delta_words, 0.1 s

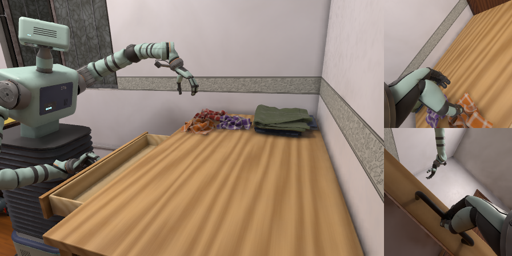R -399 451 927, 92 34 -21, 33 -94 -8, 0, tips 13 35 103, 16 42 104, 3 39 102. L -31 186 1062, 0 100 -1, -86 0 52, 52, tips 12 -7 104, 17 -72 105, 3 -71 105. Base. Camera 1160, -1 31 95, 100 4 0

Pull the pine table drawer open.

R left 14 up 2 away 6 tipaway 0t506527485i500484491m501499499 L left 1 up 1 away 1 tipaway 0 open 1t500500500i500500500m500500500
